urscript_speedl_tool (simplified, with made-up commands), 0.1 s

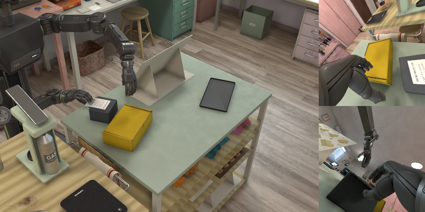R -353 1149 1471, 85 47 -25, 45 -88 -13, 28, tips 13 19 105, 18 59 105, 3 59 105, -10 60 102, -24 62 92. L -158 1060 1461, -13 99 7, -31 -11 95, 70, tips 13 2 104, 18 -80 105, 3 -81 105, -10 -81 102, -23 -80 89. Base. Camera 2027, 1 62 78, 100 -1 0

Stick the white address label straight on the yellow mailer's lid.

right: speedl(in_tool([0.000, 0.000, 0.000, 0.00, 0.00, 0.00]), a=5)
right: rq_move(195)
right: set_thumb([0.000, 0.012, 0.000])
right: set_index([0.000, -0.010, 0.000])
right: set_middle([0.000, -0.015, 0.000])
right: set_ring([0.000, -0.012, 0.000])
right: set_little([0.000, -0.015, 0.000])
left: speedl(in_tool([0.000, 0.000, 0.000, 0.00, 0.00, 0.00]), a=5)
left: rq_move(34)
left: set_thumb([0.000, 0.000, 0.000])
left: set_index([0.000, 0.000, 0.000])
left: set_middle([0.000, 0.000, 0.000])
left: set_ring([0.000, 0.000, 0.000])
left: set_little([0.000, 0.000, 0.000])
set_base([0.000, 0.000, 0.00])
